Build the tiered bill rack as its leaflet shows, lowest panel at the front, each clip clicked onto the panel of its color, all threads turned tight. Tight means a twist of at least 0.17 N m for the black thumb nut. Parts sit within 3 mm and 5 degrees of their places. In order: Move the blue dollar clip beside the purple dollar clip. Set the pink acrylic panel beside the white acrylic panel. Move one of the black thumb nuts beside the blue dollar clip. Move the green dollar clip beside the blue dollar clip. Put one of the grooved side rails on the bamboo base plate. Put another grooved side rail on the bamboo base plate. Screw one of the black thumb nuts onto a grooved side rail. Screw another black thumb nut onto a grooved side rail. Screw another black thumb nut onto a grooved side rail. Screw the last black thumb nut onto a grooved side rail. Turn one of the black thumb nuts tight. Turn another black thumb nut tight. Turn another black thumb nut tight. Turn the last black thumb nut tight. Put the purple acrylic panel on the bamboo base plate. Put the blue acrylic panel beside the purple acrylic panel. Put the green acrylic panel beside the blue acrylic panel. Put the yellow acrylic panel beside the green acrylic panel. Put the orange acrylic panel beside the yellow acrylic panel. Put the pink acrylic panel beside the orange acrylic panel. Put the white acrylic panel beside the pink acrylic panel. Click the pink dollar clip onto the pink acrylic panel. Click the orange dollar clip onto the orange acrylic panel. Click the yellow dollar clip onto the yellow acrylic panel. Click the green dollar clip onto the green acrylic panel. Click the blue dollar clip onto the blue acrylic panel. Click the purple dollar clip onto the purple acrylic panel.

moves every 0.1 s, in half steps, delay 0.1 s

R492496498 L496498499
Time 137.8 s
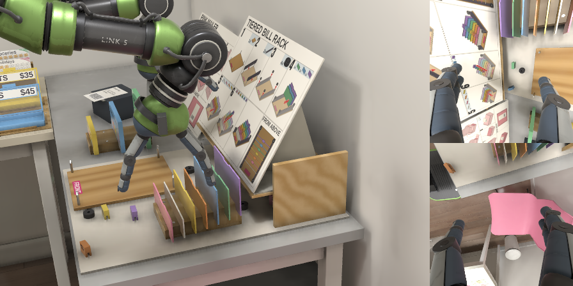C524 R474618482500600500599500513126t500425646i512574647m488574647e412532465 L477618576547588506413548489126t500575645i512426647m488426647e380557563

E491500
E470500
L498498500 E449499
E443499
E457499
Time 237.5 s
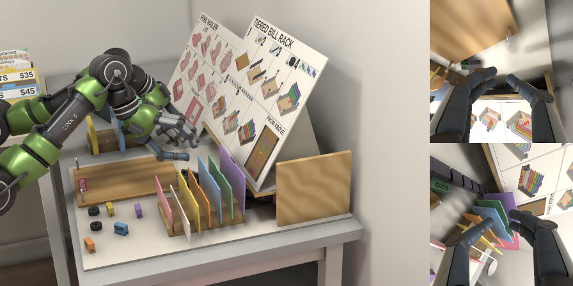C524 R480640559585553497553415503025t500478645i512521647m488520647e382635515 L471652605549583475537506593015t500517645i512484647m488484647e356635600

R520552547459416519500
R514554532465426520500
R509554521470438518500
R504546513478456515500
R501534506487472510500
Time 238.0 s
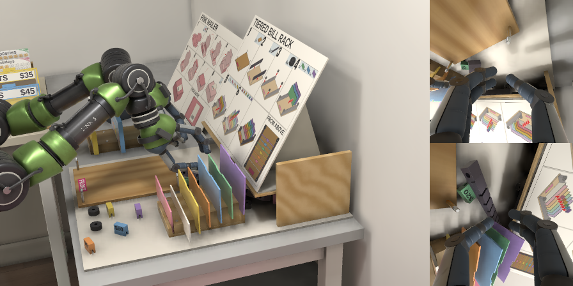C524 R484652569570567525547431554025t500478645i512521647m488520647e388632518 L471652605549583475537506593015t500517645i512484647m488484647e356635600

R500522502493486505500 L498498500
R498512500
hold
hold
R498500500
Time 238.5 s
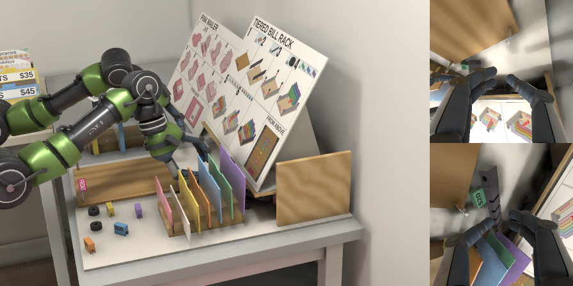C524 R484656569565571528544435561025t500478645i512521647m488520647e388632517 L471652605549583475537506593015t500517645i512484647m488484647e356635600

hold
hold
hold
hold
hold
L498498498
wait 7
R498508500
R498518502
R500530504
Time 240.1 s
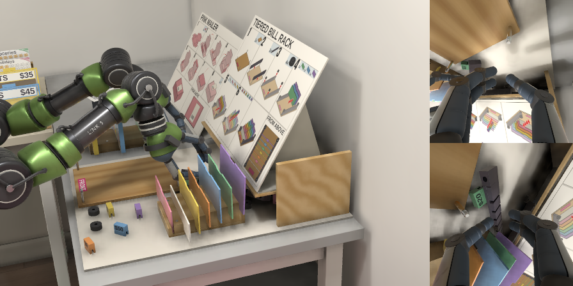C524 R484657570565571528544435561025t500478645i512521647m488520647e388632517 L471652605549583475537506593015t500517645i512484647m488484647e356635600

R503534508
R507530511
R507520511
R507508511
R507498511
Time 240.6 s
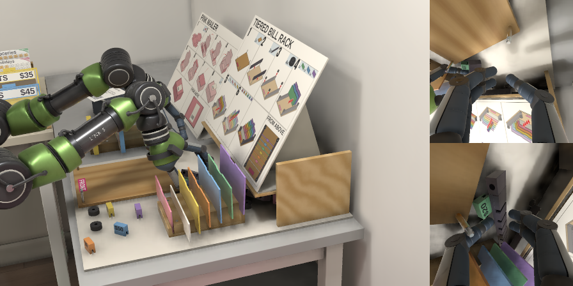C524 R485663572565571528544435561025t500478645i512521647m488520647e388632518 L471652605549583475537506593015t500517645i512484647m488484647e356635600

R509492511
R509488511
R509486511
R507488511
R507488511
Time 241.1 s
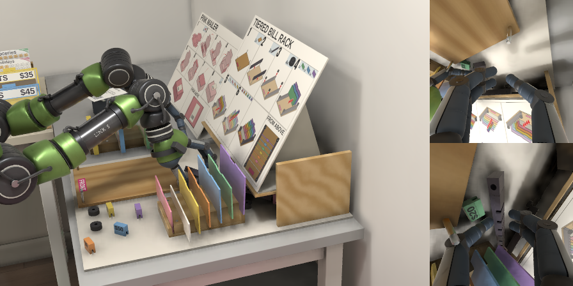C524 R487661574565571528544435561025t500478645i512521647m488520647e391630520 L471652605549583475537506593015t500517645i512484647m488484647e356635600

R507490511
R507494509
R503496506
R501498504
hold
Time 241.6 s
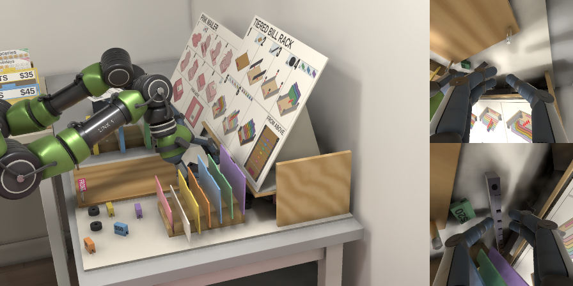C524 R489660576565571528544435561025t500478645i512521647m488520647e392629522 L471652605549583475537506593015t500517645i512484647m488484647e356635600

hold
hold
hold
hold
hold
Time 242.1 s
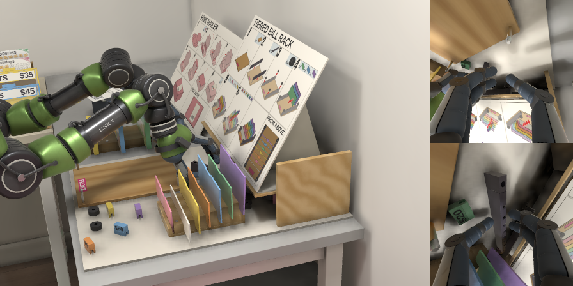C524 R489660576565571528544435561025t500478645i512521647m488520647e392629522 L471652605549583475537506593015t500517645i512484647m488484647e356635600

hold
Rt500497500i500503500m500503500
hold
Rm500503500
Rt500499500
R498496500
R494490497
R490478497
R484464496504506499500
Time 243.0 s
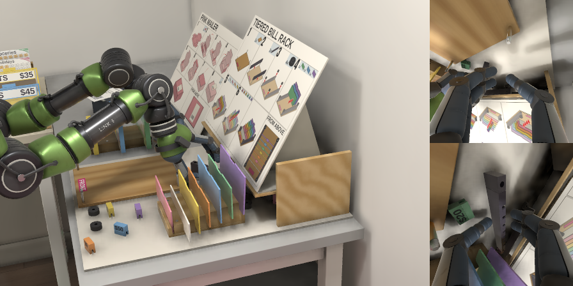C524 R489659576565571528544435561031t500475646i512523647m488523647e392629522 L471652605549583475537506593015t500517645i512484647m488484647e356635600

R480454496508514497500
R474454497517528496500
R474460497525544497500
R476474499532562500500
R480488502538574505500
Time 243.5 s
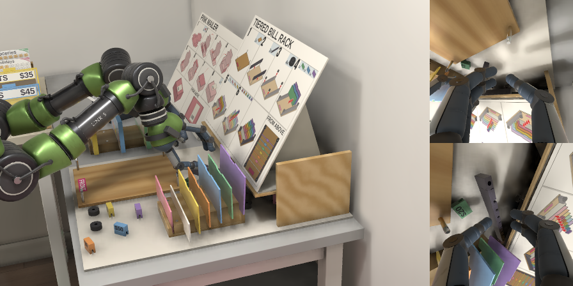C524 R484651576571566522553428544031t500475646i512523647m488523647e389630521 L471652605549583475537506593015t500517645i512484647m488484647e356635600

R481498504539582513500
R481500504538586519500
R484500502536588522500
R484500502533588526500
R486500502528586532500
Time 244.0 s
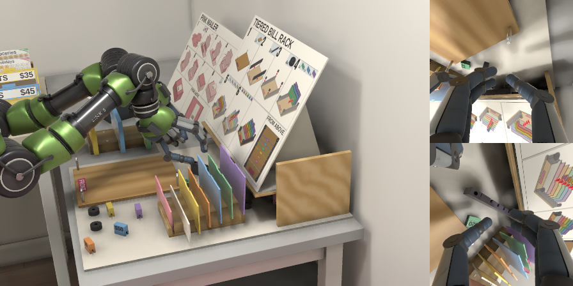C524 R481650576570572496570431483031t500475646i512523647m488523647e392628525 L471652605549583475537506593015t500517645i512484647m488484647e356635600

R486498500522586535500
R488498501518584536500
R488500503514580536500
R488504501510568529500
R490508501509554521500
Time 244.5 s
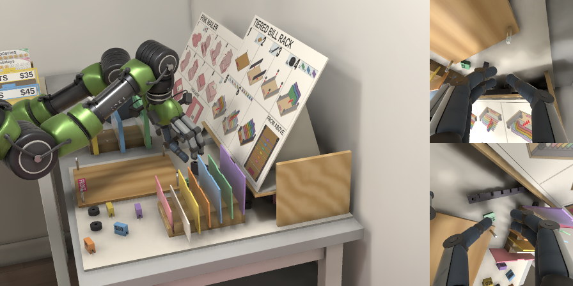C524 R477651576538588472557454432031t500475646i512523647m488523647e402620530 L471652605549583475537506593015t500517645i512484647m488484647e356635600

R492512499506536513500
R494512497505522507500
R496510498
R498508498
hold
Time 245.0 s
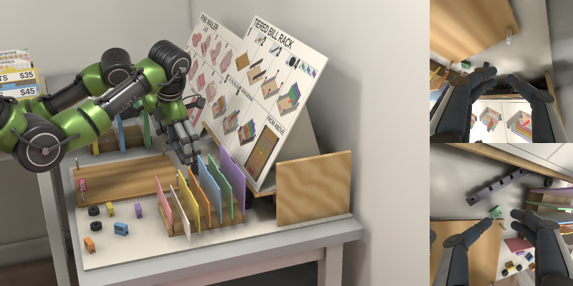C524 R476653576524592469544461419031t500475646i512524647m488523647e403619530 L471652605549583475537506593015t500517645i512484647m488484647e356635600

hold
hold
R498504500
R498512500
R498526500
R500534500
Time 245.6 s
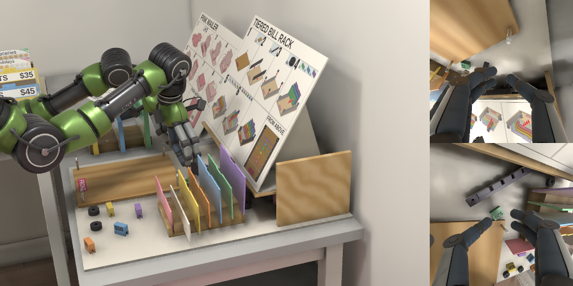C524 R476655576524592469544461419031t500475646i512524647m488523647e403619530 L471652605549583475537506593015t500517645i512484647m488484647e356635600

R500538500
R500534500
R498526500
R498516498
R499506492 Lm500499500
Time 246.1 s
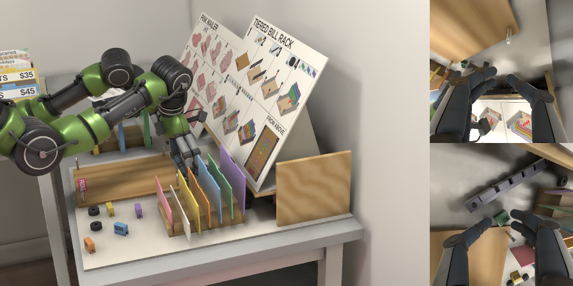C524 R476663576524592469544461419031t500475646i512524647m488523647e402620529 L471652605549583475537506593015t500517645i512484647m488485647e356635600

R502502484498500500500
R503500478
R503500476
R502498480
R502496486
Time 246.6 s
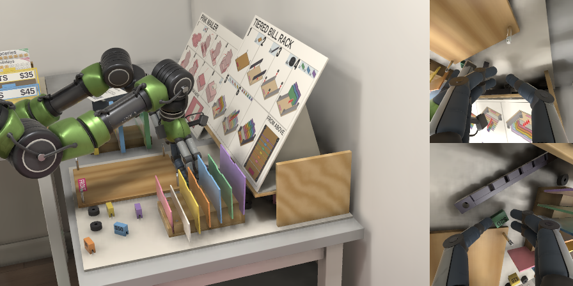C524 R477664573524592469544461419031t500475646i512524647m488523647e402621527 L471652605549583475537506593015t500517645i512484647m488484647e356635600

R501490494
R498482502
R498468504
R498460504
R498462502
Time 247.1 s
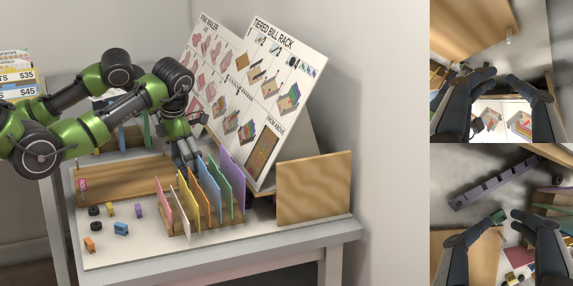C524 R477660572524592469544461419031t500475646i512524647m488523647e403621527 L471652605549583475537506593015t500517645i512484647m488484647e356635600

R498470500
R498480500
hold
hold
hold
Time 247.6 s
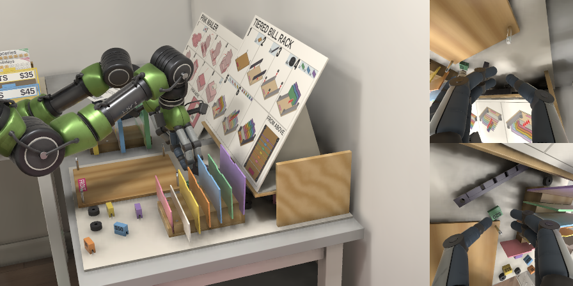C524 R477655572524592468544461419031t500475646i512524647m488523647e403620528 L471652605549583475537506593015t500517645i512484647m488484647e356635600

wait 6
R498496498505500505500t500496500i500504500m500505500
R499494496511500509500
R501492494522500517500t500496500i500504500m500504500
R503492492530500522500
R503494490531500524500
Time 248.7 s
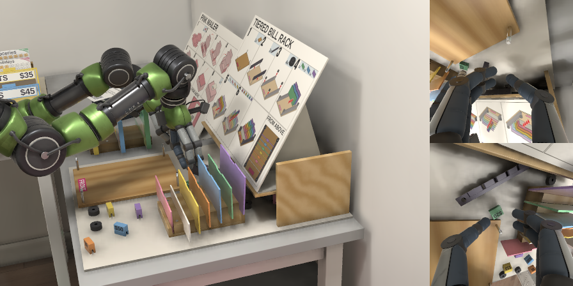C524 R477655572518596476546471416039t500471646i512527647m488528647e406619525 L471652605549583475537506593015t500517645i512484647m488484647e356635600

R503498490529500524500
R501504494522500517500
R500506496515500512500
R498508498
R498506500
